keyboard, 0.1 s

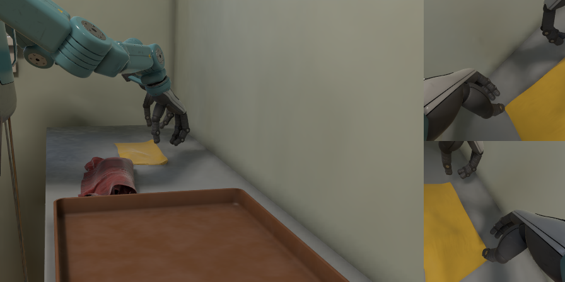R -112 293 1392, -15 98 -8, 78 17 60, 37, tips 15 21 124, 21 73 125, 4 73 125. L -159 287 1592, -14 99 -4, -96 -15 -25, 20, tips 15 -29 124, 21 -64 126, 4 -64 126. Base. Camera 353, 1 21 98, 100 -3 0

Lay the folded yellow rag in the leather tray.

R> a7 r4 w7 q6 L> a5 r9 w4 l1
